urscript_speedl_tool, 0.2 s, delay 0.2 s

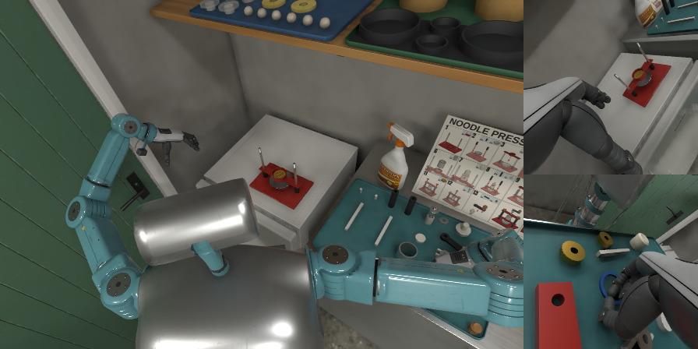R 412 986 353, -3 100 0, -99 -3 13, 0, tips 18 37 106, 19 53 107, 6 43 73. L -397 715 732, 1 100 0, -84 0 -54, 96, tips 15 12 123, 21 -106 124, 4 -106 125. Base. Camera 986, -12 76 64, 99 15 0

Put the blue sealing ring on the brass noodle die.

speedl(in_tool([0.000, 0.000, -0.070, 0.00, 0.00, 0.00]), a=5) # right
rq_move(255) # right
set_thumb([0.000, 0.000, 0.000]) # right
set_index([0.000, 0.000, 0.000]) # right
set_middle([0.000, 0.000, -0.005]) # right
speedl(in_tool([0.000, 0.000, 0.000, 0.00, 0.00, 0.00]), a=5) # left
rq_move(0) # left
set_thumb([0.000, 0.000, 0.000]) # left
set_index([0.000, 0.000, 0.000]) # left
set_middle([0.000, 0.000, 0.000]) # left
set_base([0.000, 0.000, 0.00])
